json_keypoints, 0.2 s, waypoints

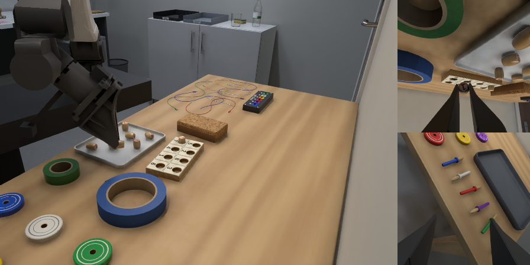R 310 -379 76, 60 49 -63, 80 -43 43, 75. L 378 122 55, 55 47 -69, -73 67 -12, 15. Camera 819 -193 347, -53 71 -46, 79 62 4
{"right": {"points": [237.4, -438.6, 151.7, 271.9, -359.1, 56.1, 347.5, -399.7, 96.8]}, "left": {"points": [311.9, 65.5, 137.8, 365.5, 133.6, 53.1, 390.7, 110.3, 57.3]}}

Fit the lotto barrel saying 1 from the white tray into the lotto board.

{"left": {"points": [333.4, 73.6, 153.7, 380.3, 136.1, 61.2, 404.9, 115.5, 65.4]}}
